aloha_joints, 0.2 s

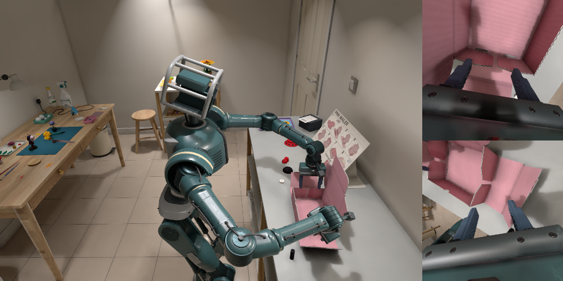R joints 71 52 -72 84 106 -74 -5, 522 -218 123, 4 54 -84, 54 -72 -44, 56. L joints 81 21 -88 73 82 -86 -37, 545 97 83, 2 0 -100, -100 -1 -2, 74. Torso joints 379. Base. Camera 277 -982 935, -16 86 -49, 99 15 -5
[1.420, 0.366, -1.535, 1.273, 1.429, -1.505, -0.652, 0.67, 1.237, 0.911, -1.251, 1.471, 1.847, -1.294, -0.091, 0.51, 0.379, 0.000, 0.000, 0.000]

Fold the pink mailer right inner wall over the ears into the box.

[1.410, 0.356, -1.540, 1.249, 1.434, -1.503, -0.668, 0.67, 1.170, 0.972, -1.213, 1.384, 1.921, -1.242, -0.012, 0.48, 0.379, 0.000, 0.000, 0.000]
